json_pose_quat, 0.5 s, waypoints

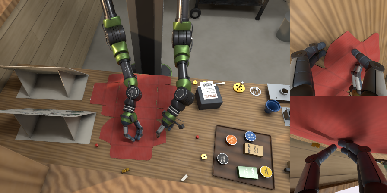R 799 14 24, 69 31 -66, -59 77 -26, 6, tips 0 -14 145, 12 7 143, -12 12 146. L 753 159 30, 26 -22 -94, 73 -59 34, 65, tips 0 42 145, 12 -40 146, -12 -40 146. Base. Camera 1144 140 1057, -50 -8 -86, -8 100 -4
{"right": {"position": [0.799, 0.014, 0.024], "rotation": [0.415, -0.342, 0.843, 0.017], "gripper": 0.006, "thumb": [0.000, -0.014, 0.145], "index": [0.012, 0.007, 0.143], "middle": [-0.012, 0.012, 0.146]}, "left": {"position": [0.753, 0.159, 0.030], "rotation": [0.156, 0.888, 0.425, 0.074], "gripper": 0.065, "thumb": [0.000, 0.042, 0.145], "index": [0.012, -0.040, 0.146], "middle": [-0.012, -0.040, 0.146]}, "base": [0.000, 0.000, 0.000]}

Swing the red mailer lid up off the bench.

{"right": {"position": [0.797, 0.010, 0.014], "rotation": [0.410, -0.343, 0.845, 0.014], "gripper": 0.014, "thumb": [0.000, -0.014, 0.146], "index": [0.012, 0.024, 0.151]}, "left": {"position": [0.761, 0.148, 0.028], "rotation": [0.157, 0.889, 0.425, 0.074], "gripper": 0.066, "index": [0.012, -0.042, 0.147], "middle": [-0.012, -0.041, 0.146]}}
